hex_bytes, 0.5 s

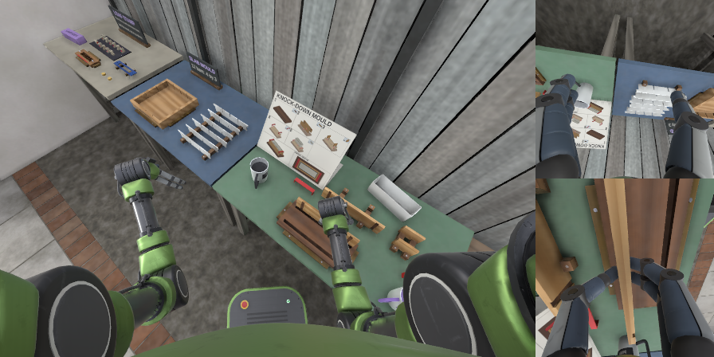R 250 905 337, -3 100 -4, -65 -5 -76, 7, tips 0 -14 144, 12 10 146, -12 10 146. L -397 757 471, 25 91 34, -81 0 59, 126, tips 0 75 145, 12 -74 147, -12 -74 147. Base. Camera 1824, 0 86 52, 100 0 0

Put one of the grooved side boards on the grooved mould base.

7FB80380E7EA800801FFF800800800800800800800800800800800800800800800000800800800800800800800800800800800800
